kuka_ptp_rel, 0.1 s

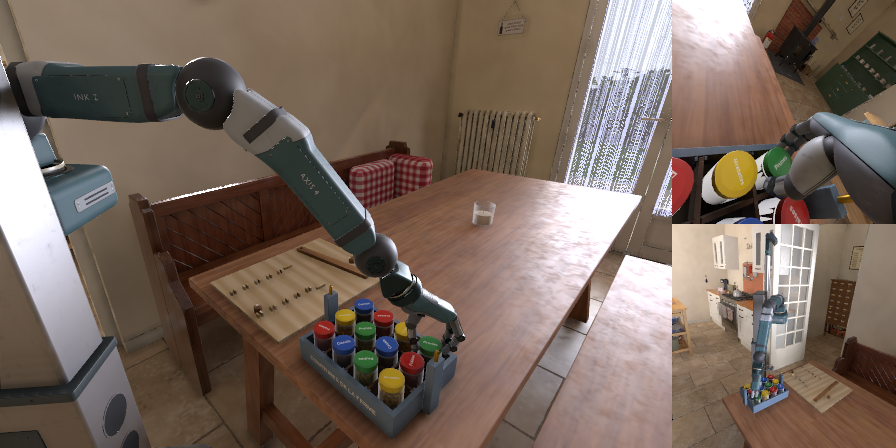R joints 97 82 62 0 0, -12 -694 820, 0 0 -100, -13 -99 0, 40, tips 14 19 124, 24 73 126, 6 74 125. Torso joints 793. Base. Camera -525 -482 1303, 92 -6 -39, -7 -100 -2

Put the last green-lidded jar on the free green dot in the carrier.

PTP_REL {A1 0.00, A2 0.02, A3 -0.05, A4 0.03, A5 0.00}
GRIP(24.6)
SET_thumb({thumb_x 0.0, thumb_y -5.2, thumb_z 1.0})
SET_index({index_x 0.5, index_y 2.6, index_z 0.6})
SET_middle({middle_x 0.0, middle_y 3.1, middle_z 0.6})
